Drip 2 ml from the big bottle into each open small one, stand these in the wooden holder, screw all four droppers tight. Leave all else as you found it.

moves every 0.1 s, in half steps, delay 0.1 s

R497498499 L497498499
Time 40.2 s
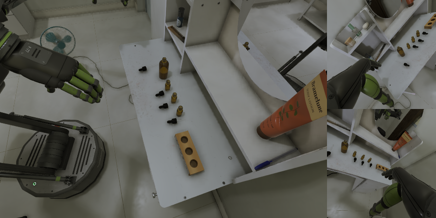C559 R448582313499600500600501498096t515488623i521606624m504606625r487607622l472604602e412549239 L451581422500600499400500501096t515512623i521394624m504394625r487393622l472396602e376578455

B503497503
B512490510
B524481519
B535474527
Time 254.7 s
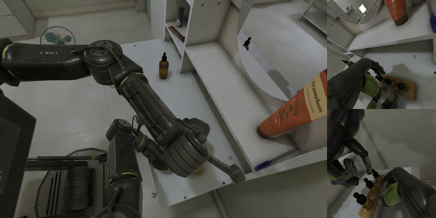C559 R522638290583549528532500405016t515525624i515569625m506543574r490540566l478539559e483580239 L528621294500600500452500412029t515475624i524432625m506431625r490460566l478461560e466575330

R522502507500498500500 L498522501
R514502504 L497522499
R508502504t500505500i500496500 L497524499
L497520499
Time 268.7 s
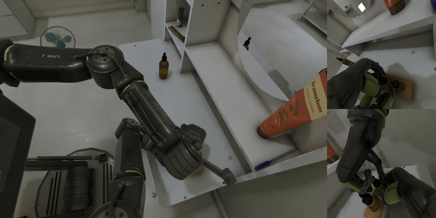C559 R527640292583548529532500405007t516533623i516565624m507545563r490543556l478542551e483581240 L528630294500600500452500412027t515474624i523432625m507432625r490459566l478461559e466577329

L499498498
hold
hold
hold
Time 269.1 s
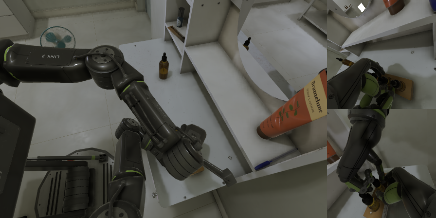C559 R527640292583548529532500405007t516533623i516565624m507545563r490543556l478542551e483581240 L528630293500600500452500412027t515474624i523432625m507432625r490459566l478461559e466577329

hold
hold
hold
hold
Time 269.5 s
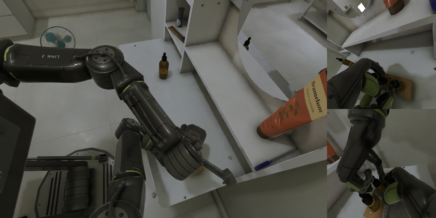C559 R527640292583548529532500405007t516533623i516565624m507545563r490543556l478542551e483581240 L528630293500600500452500412027t515474624i523432625m507432625r490459566l478461559e466577329

Lt500495500i500504500m500505500
hold
Lt500495500i500504500m500505500
Lt500501500i500504500m500505500
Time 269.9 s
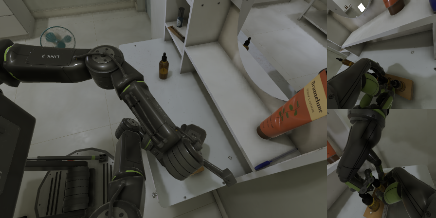C559 R527640292583548529532500405007t516533623i516565624m507545563r490543556l478542551e483581240 L528630293500600500452500412020t515471625i523436625m507437625r490459566l478461559e466577329

Li500504500m500505500
Li500505500m500503500
Li500505500m500499500
Lt501497500i500501500m500502500
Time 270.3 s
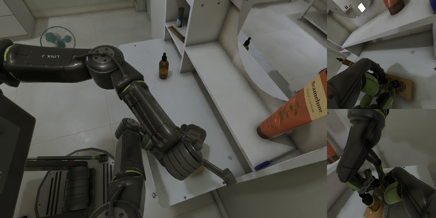C559 R527640292583548529532500405007t516533623i516565624m507545563r490543556l478542551e483581240 L528630294500600500452500412018t514473625i524440626m507440626r490459566l478461559e466577329

Lt501492498i500501499m499504498r500500499
Lt501490498i499502499m499505498r500500497l501500497
L497500499500514500500i499503499
Re500502500 L499500498499558498500i499504499r500500497e496488563
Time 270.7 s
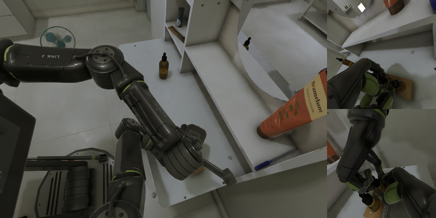C559 R527640292583548529532500405007t516533623i516565624m507545563r490543556l478542551e483581240 L528630294500600500452500412015t515471624i524440625m506441625r490459565l479461558e466577329

L500500500499600498500i499505498r500500497l500500498
L498502501500616500500t500492498l500500498
L498500501500614500500t500491497m500504498r500500497l500499498e473496602
L497500499498610501500t499489497i499506498m500505498l501499498
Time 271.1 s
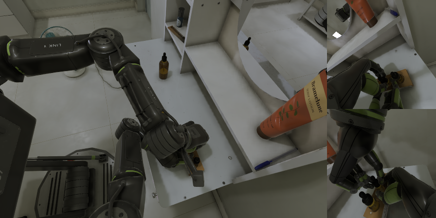C559 R527640292583548528532500405007t516533623i516565624m507545563r490543556l478542551e483581240 L529630293500600500405500468014t516471624i523440625m506441625r490460561l479461555e462575352

Re499504498 L497500499498604501500r500499497l500499498e474500566
L499500498498594501500l500499498
L499500498500582500500r499499498
L499500498498574501500t499491497i499506498m500505498
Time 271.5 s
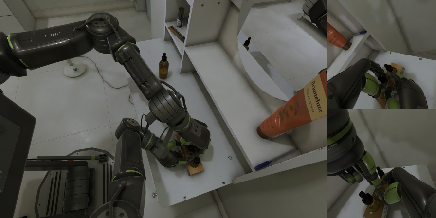C559 R527640292583548528532500405007t516533623i516565624m507545563r490543556l478542551e483582240 L529630293500600500409500541014t515470624i523440625m506441625r491459558l479459552e458576363

L500500500498548501500t500496499i500502499m500502499
L500500500497520499500t500501500i500499500m500499500r501500501l500500501
Lt500503500i500497500m500497500
L499500498500500500500t500505500i500495500m500495500
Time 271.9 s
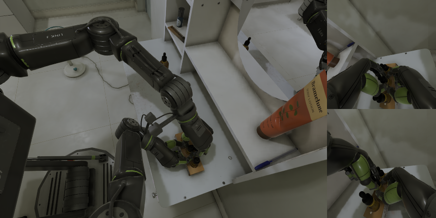C559 R527640292583548528532500405007t516533623i516565624m507545563r490543556l478542551e483582240 L529630293501600499425501566017t516471624i524438625m506440625r490459558l478459552e457579364

L499498498
Lt500501500i500497500m500495500r500501501l500501501
Li500498500m500496500r499501502l501502502
L499498498500498500500l501502503
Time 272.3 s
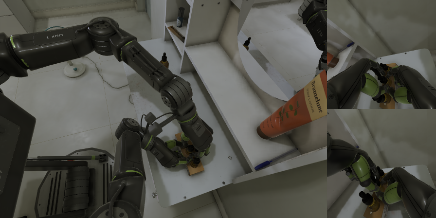C559 R527640292583548528532500405007t516533623i516565624m507545563r490543556l478542551e483582240 L529630293501600500424501566025t515475624i524434625m506435625r491459558l478459553e457579363

L497498499501474502500r500500502l501501503
Re500502500 L497498499501444502500r500500502l500500502e503504495
L498498501502428499500r500500502l500500502
L498500501502416499500r500500502l500500502
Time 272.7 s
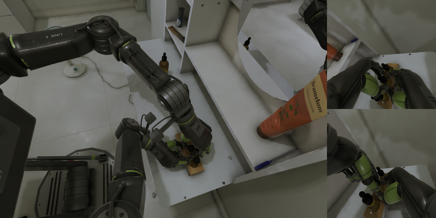C559 R527640292583548528532500405007t516533623i516565624m507545563r490543556l478542551e483582240 L528630293500600500409500542026t515474624i524433625m506433625r490460562l479461556e458579362

L499496498502406499500r500500502
L499498496502396499500r500500502l500500502
L499498498502388499500r500500502
L499498498502384499500r500500502
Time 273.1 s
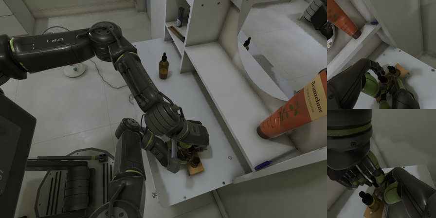C559 R527640292583548528532500405007t516533623i516565624m507545563r490543556l478542551e483582240 L528630293500600500402500481026t515474624i524433625m506433625r490460564l479461558e462578353

L499498498502382499500e520504379
Rt501539479i509453471 L495498497502404499500t500496500i500504500m501505500
L495498497503450501500
L496500499501486502500t500496500i500504500m500505500
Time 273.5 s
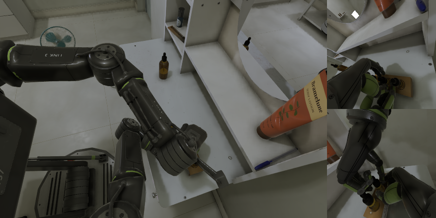C559 R527640292583548529532500405007t516533623i516565624m507545563r490543556l478542551e483582240 L528630293501600500450500413022t515472624i524435625m506435625r490460566l479461559e466579329

Lt499496500i500504500m500505500
L498498501i500504500m500505500
Lt500501500i500505500m500500499
Lt500496499i500501500m500502499
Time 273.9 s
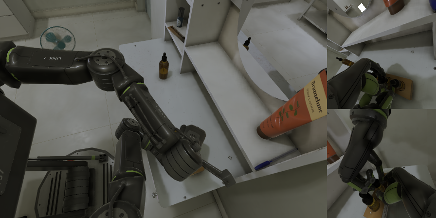C559 R527640292583548528532500405007t516533623i516565624m507545563r490543556l478542551e483582240 L528630293500600500452500412016t515470625i524438625m507439626r490460566l479461559e466579329

Lt501491498i499502499m499504498r500500498l500499498
Lr500500497l501500497
Lt500491498i499504499m500505499l501500497
L498498501500522500500r500500497l501499498
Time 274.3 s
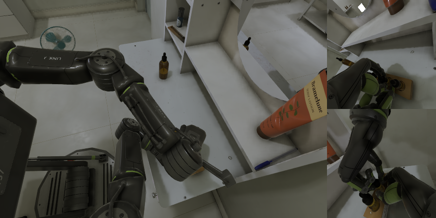C559 R527640292583548529532500405007t516533623i516565624m507545563r490543556l478542551e483582240 L528630293500600500452500412015t516469624i524438626m506439625r490460563l479461557e466579329

L501500502500568500500r500500497l500500498
L501500502500604500500i499505498m500505498l500500498e487488606
L498500501498616501500t500491497r500500497l500500498
L498500501498616501500t500489497m499505498l500499498
